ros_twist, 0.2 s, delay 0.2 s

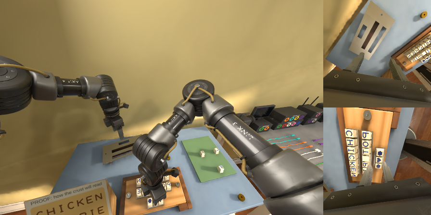R 329 -20 102, 1 2 -100, -95 -32 -1, 28. L 601 138 223, 0 0 -100, -84 -54 0, 72. Base. Camera 137 -16 660, 83 -16 -54, -19 -98 0

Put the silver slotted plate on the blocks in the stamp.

right_twist: {linear: {x: 0.033, y: -0.114, z: 0.015}, angular: {x: 0.13, y: -0.11, z: 1.74}}
right_gripper: {position: 0.028}
left_twist: {linear: {x: 0.008, y: -0.002, z: -0.071}, angular: {x: 0.00, y: 0.01, z: -1.75}}
left_gripper: {position: 0.072}
cmd_vel: {linear: {x: 0.000, y: 0.000}, angular: {z: 0.00}}
